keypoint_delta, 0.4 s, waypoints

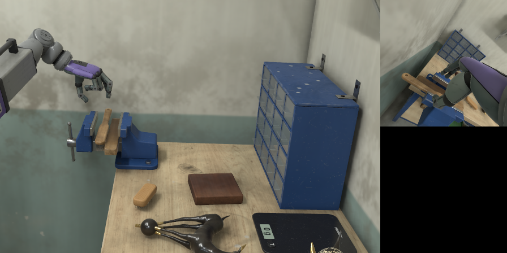R -261 493 1432, 26 96 8, 96 -26 4, 57, tips 15 11 122, 24 83 123, 6 83 123, -9 32 79, -18 32 71. Camera 1554, 2 37 93, 100 -6 0

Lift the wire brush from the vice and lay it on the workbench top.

R546541535466489512439522512t500508500i500492500m500493500r500500500l501500500
